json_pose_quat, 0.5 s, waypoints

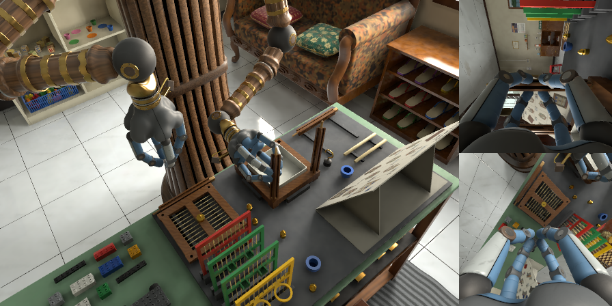R 461 -358 340, 0 0 -100, 100 -9 0, 13, tips 0 -16 179, 16 0 179, 0 16 179, -16 0 179. L 561 -87 175, 100 0 0, 0 -72 -70, 26, tips 0 23 178, 22 1 178, -2 -22 178, -23 -2 177. Base. Camera 1054 -528 973, -58 35 -73, 58 81 -7
{"right": {"position": [0.461, -0.358, 0.340], "rotation": [0.001, -0.737, -0.676, -0.001], "gripper": 0.013, "thumb": [0.000, -0.016, 0.179], "index": [0.016, 0.000, 0.179], "middle": [0.000, 0.016, 0.179], "ring": [-0.016, 0.000, 0.179]}, "left": {"position": [0.561, -0.087, 0.175], "rotation": [0.267, -0.654, 0.266, -0.656], "gripper": 0.026, "thumb": [0.000, 0.023, 0.178], "index": [0.022, 0.001, 0.178], "middle": [-0.002, -0.022, 0.178], "ring": [-0.023, -0.002, 0.177]}, "base": [0.000, 0.000, 0.000]}

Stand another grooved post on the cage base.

{"right": {"position": [0.461, -0.359, 0.340], "index": [0.016, 0.000, 0.178], "middle": [0.000, 0.016, 0.178], "ring": [-0.016, 0.000, 0.178]}, "left": {"position": [0.560, -0.087, 0.168], "rotation": [0.267, -0.654, 0.267, -0.656], "gripper": 0.011, "thumb": [-0.002, 0.015, 0.174], "index": [0.012, -0.005, 0.172], "middle": [0.006, -0.012, 0.173], "ring": [-0.013, 0.007, 0.172]}}
